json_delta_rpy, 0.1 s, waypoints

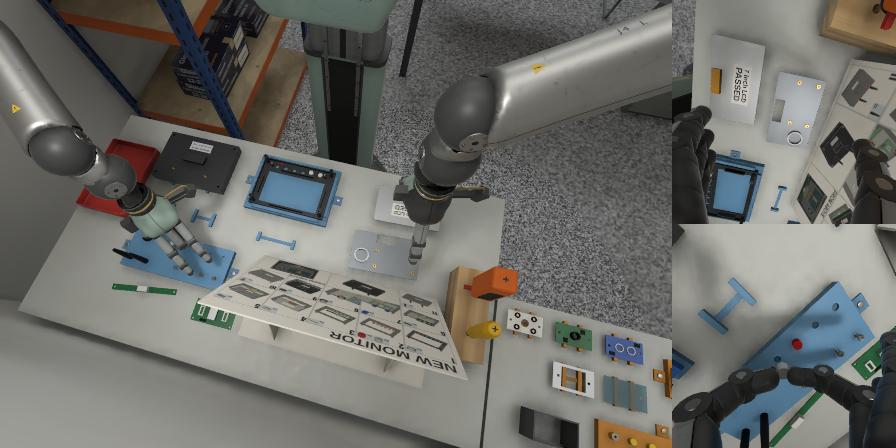R 509 -231 72, 10 13 -99, 60 78 16, 6, tips 0 -13 129, 23 90 139, 0 10 131, -23 90 139. L 383 259 187, -1 1 -100, 98 19 -1, 126, tips 0 76 145, 23 -74 147, 0 -74 147, -23 -74 147. Base. Camera 642 184 789, -33 -11 -94, -26 97 -2

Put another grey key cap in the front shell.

{"right": {"position": {"x": -55.5, "y": 44.9, "z": 7.3}, "rotation": {"roll": -0.4, "pitch": 0.4, "yaw": 8.1}, "grip": 0.00, "thumb": {"thumb_x": 0.0, "thumb_y": 2.3, "thumb_z": -1.1}, "index": {"index_x": 0.0, "index_y": -1.0, "index_z": 0.0}, "middle": {"middle_x": 0.0, "middle_y": -4.1, "middle_z": -2.1}, "ring": {"ring_x": 0.0, "ring_y": -1.0, "ring_z": 0.0}}, "left": {"position": {"x": 0.2, "y": 0.5, "z": -0.4}}, "base": {"forward": 0.6, "left": 0.1, "turn_left": 0.0}}
